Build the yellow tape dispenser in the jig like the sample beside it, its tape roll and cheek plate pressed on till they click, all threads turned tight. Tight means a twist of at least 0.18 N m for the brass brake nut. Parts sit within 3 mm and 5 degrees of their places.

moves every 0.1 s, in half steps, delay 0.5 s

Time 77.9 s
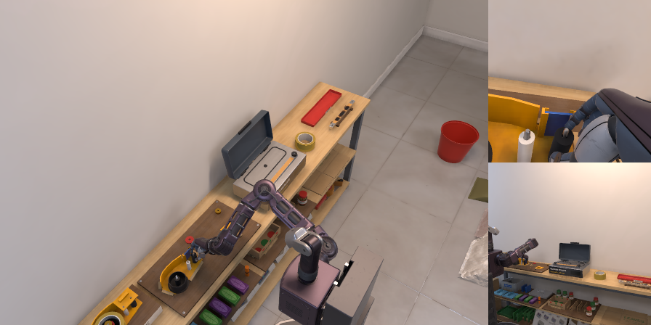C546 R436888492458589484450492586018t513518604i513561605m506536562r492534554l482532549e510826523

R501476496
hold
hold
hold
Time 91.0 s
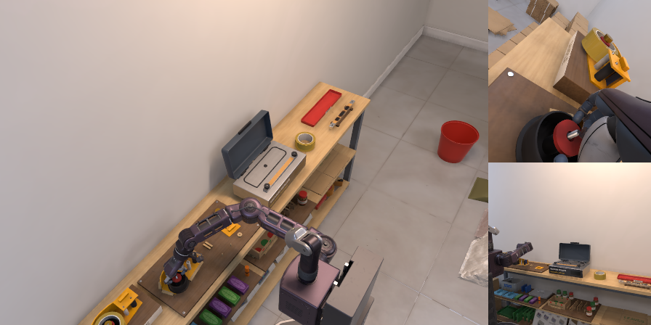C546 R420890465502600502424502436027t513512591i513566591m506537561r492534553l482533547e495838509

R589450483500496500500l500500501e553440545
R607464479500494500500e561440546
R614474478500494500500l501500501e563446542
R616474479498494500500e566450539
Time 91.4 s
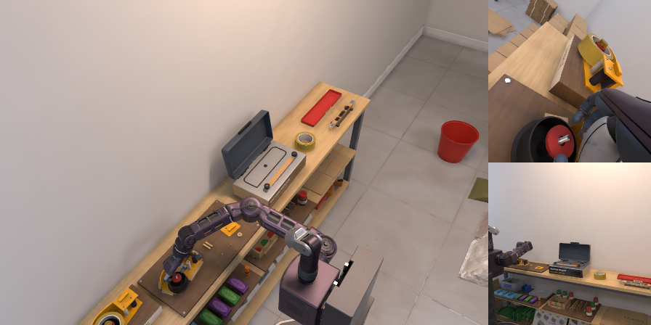C546 R422881465502600502424502436027t513512591i513566591m506537562r492534555l482533548e497833510

R616474479498494500500e566454533
R616474477498494500500e565456526
R616474477e566460521
R614474476498494498500l500499501e564462518
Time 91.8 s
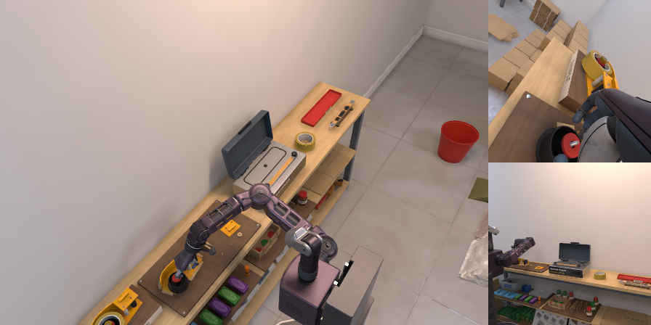C546 R439874462501600502425502433027t513512591i513566591m506537562r492534555l482533549e509821519

R597478480
R575484483500496498500
R542492489
R515496494
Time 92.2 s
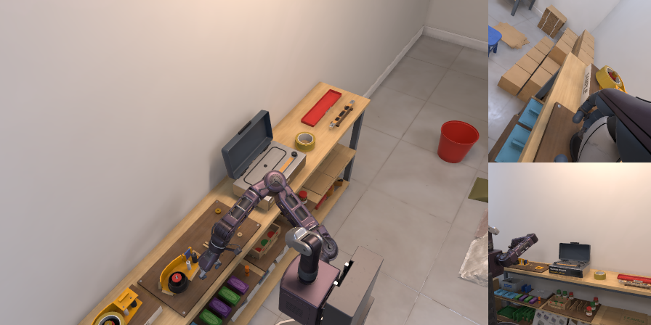C546 R465867457500600501428500431027t513512591i513566591m506537562r492534556l482533549e523811524

hold
hold
R500502498
hold
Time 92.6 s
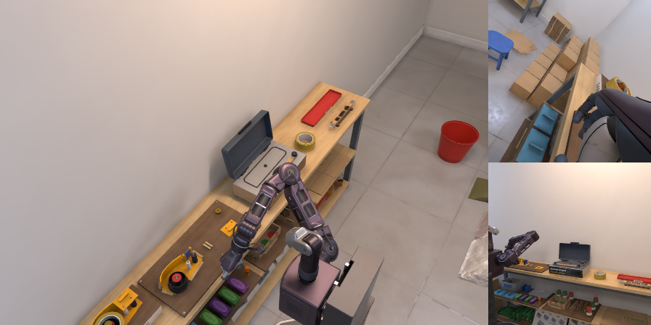C546 R481864454500600501430501429027t513512591i513566591m506537562r492534556l482532550e532806526

hold
hold
hold
R498500498
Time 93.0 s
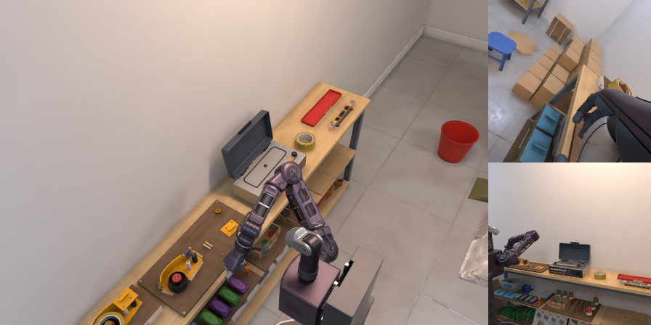C546 R481864454500600501430501429027t513512591i513566591m506537562r492534556l482532550e532806526

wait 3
Ri500502501m500500501
Rt500493506i500511504m499503509r500500503
Rt501481510i501526504m498520528r499506522l500500512
Rt500469506i503533500m498552533r497534540l498514532
Rt499465493i505529495m499563520r495568531l494549534
Ri504517495m500556501r498569511l492570509
Rt499486491i502510496r501542495l493557491
Rm500512495r503515493l498528484
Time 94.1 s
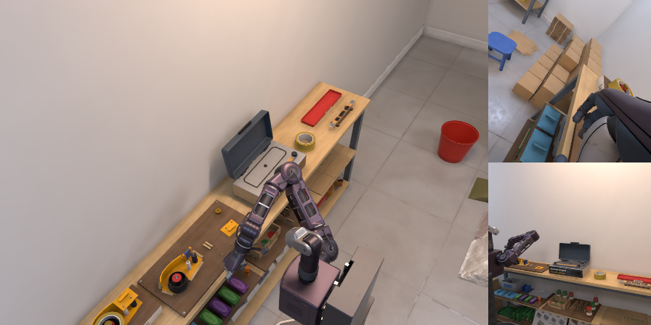C546 R481864454501600501430501429035t513508594i513573594m505538568r492533557l482532551e531806526

Rt500497497i500502499r501508495l500509490
B500499500
Rr500504498 B500496500
B500491500
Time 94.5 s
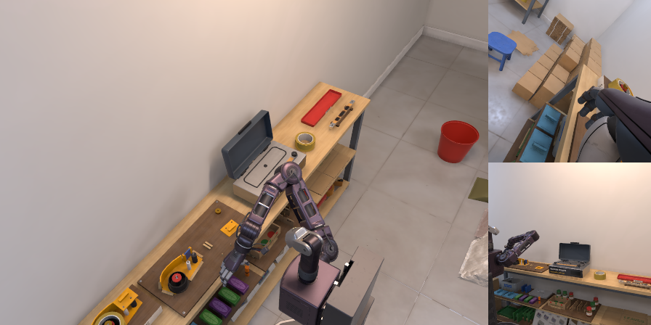C546 R481864454501600501430501429081t513472592i517608591m503607593r488603592l475596579e531806526

B500486500
B500481500
B500476500
Rl499502497 B500472500
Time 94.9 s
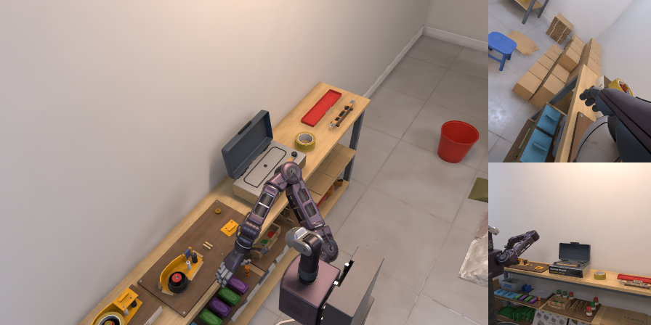C546 R481864454501600501430501429081t513469589i518610590m503610591r489611588l475603573e532806527

B499467499
B499463499
B500458500
B500454500
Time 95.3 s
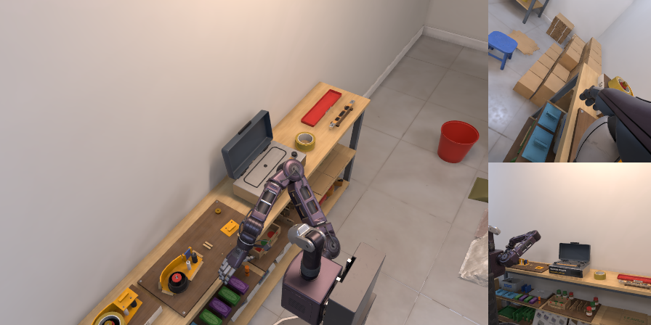C546 R486864461501600501430501429081t513469589i518610590m503610591r489611588l475603572e536806533

B499450500
B499447499
B500444499
B500440499
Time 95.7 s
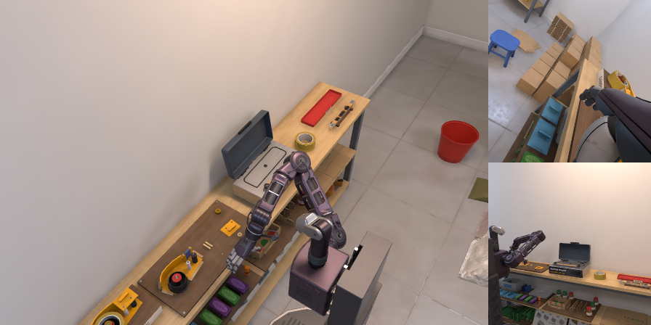C546 R495864474501600501430501429081t513469589i518610590m503610591r489611588l475603572e545806546

B499438500
B499435500
B499434500
B500432499
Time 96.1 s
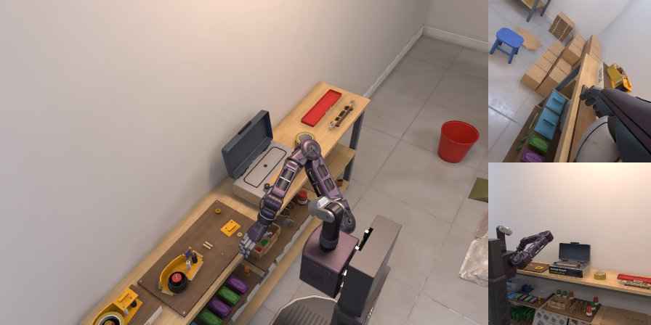C546 R506864490501600501430501429081t513469589i518610590m503610591r489611588l475604572e558806565

B500430499
B499428499
B499427500
B499428499
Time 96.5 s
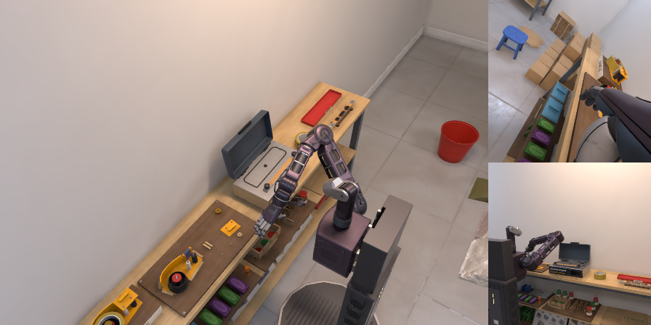C546 R522864512501600501430501429081t513469589i518610590m503610591r489611588l474604572e575806587

B499427499
B499428499
B500427500
B500428500
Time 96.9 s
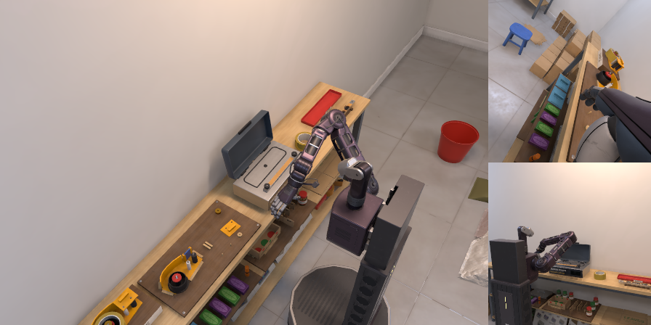C546 R539864538501600501429501429081t513469589i518610590m503610591r489611588l474604571e592806612

B499429500
B499431499
B499434499
B500435499
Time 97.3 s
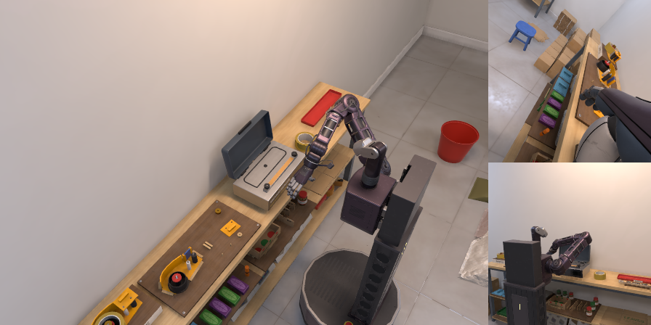C546 R560864566501600501429501429081t513469589i518610590m503610591r489611588l474604571e611806638

B500437500
B500440500
B499444500
B499446499
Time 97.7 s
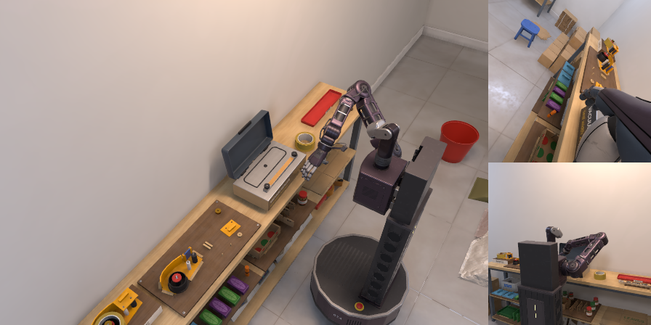C546 R577864591501600501429501429081t513469589i518610590m503610591r489611588l474605571e628806662

B499450499
B500455499
B500459500
B500462500
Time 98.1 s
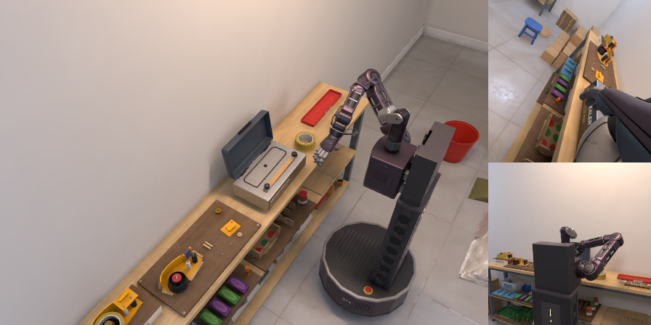C546 R590864610500600500429501429081t513469589i518610590m503610591r489611588l474605571e643806683

B499467500
B499471500
B500476500
B500481500
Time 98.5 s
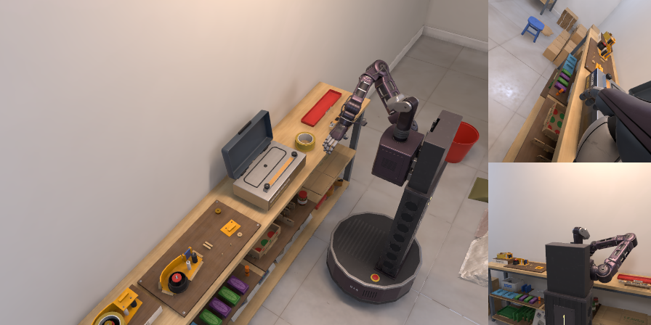C546 R603864627501600501429501430081t513469589i518610590m503610591r489611588l474605571e655806700

B500486500
B500491500
hold
hold
